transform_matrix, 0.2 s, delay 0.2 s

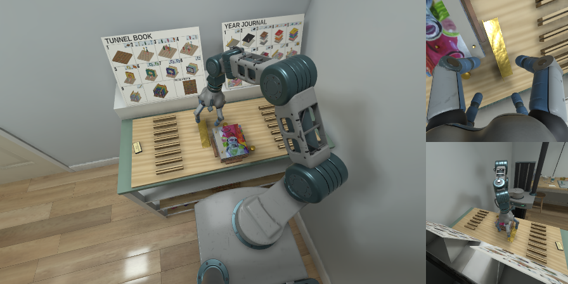R 551 76 105, -1 16 -99, 89 46 7, 102, tips 0 -58 158, 63 0 158, 0 63 158, -63 0 158. Base. Head -10 58. Camera 8 151 738, 52 -9 -85, -17 -99 0
matrix: -0.465 0.885 -0.008 0.551 0.874 0.461 0.156 0.076 0.142 0.066 -0.988 0.105; gripper: 0.102; thumb: 0.000 -0.058 0.158; index: 0.063 0.000 0.158; middle: 0.000 0.063 0.158; ring: -0.063 0.000 0.158
base: 0.000 0.000 0.000
head: -0.173 1.013

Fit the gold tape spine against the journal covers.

matrix: -0.719 0.695 -0.004 0.570 0.695 0.719 0.006 0.095 0.007 0.002 -1.000 0.068; gripper: 0.068; thumb: 0.000 -0.039 0.158; index: 0.044 0.000 0.158; middle: 0.000 0.044 0.158; ring: -0.044 0.000 0.158
